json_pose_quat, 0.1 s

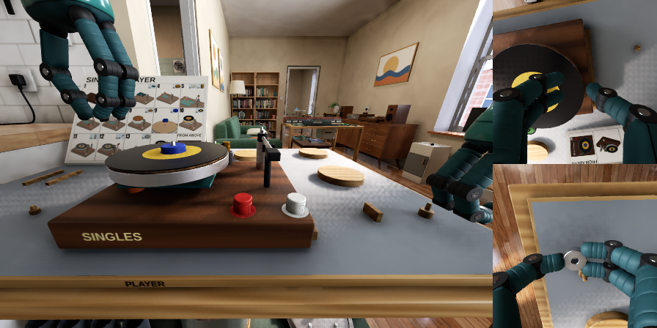R 369 -296 43, 0 2 -100, -3 100 2, 15, tips 0 -18 129, 12 14 131, -12 14 131. L 419 195 175, 0 0 -100, 21 98 0, 25, tips 0 22 145, 12 -20 147, -12 -21 146. Base. Head 0 19. Camera 192 0 175, 95 0 -32, 0 -100 0
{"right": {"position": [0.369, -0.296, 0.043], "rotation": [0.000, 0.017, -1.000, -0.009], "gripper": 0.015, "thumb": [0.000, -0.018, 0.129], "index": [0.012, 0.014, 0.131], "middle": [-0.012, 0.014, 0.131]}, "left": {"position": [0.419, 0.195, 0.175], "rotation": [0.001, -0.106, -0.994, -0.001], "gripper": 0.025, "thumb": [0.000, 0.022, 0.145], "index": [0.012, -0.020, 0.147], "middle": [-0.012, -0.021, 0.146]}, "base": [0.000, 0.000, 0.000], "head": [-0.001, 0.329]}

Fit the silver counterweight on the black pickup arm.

{"right": {"position": [0.374, -0.289, 0.055], "gripper": 0.001, "thumb": [0.000, -0.015, 0.127], "index": [0.012, 0.011, 0.129], "middle": [-0.012, 0.011, 0.129]}, "left": {"gripper": 0.026, "thumb": [0.000, 0.023, 0.145]}}
